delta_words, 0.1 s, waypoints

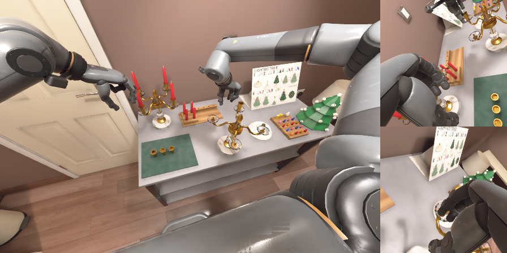R 175 393 497, 4 100 -3, 84 -2 55, 41, tips 17 18 124, 26 75 125, 6 76 125, -13 41 67. L -223 275 336, 0 100 2, -71 1 -70, 39, tips 17 -19 124, 26 -75 125, 6 -75 125, -13 -40 67. Base. Head -16 50. Camera 685, 0 77 64, 100 0 0

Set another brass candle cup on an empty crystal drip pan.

R left 69 down 12 near 27 ccw 10t500501500i500500500m500499500r500500499 L right 1 tipaway 0 open 1t500500500i500500500m500500500r500500500 B500500500 E496500
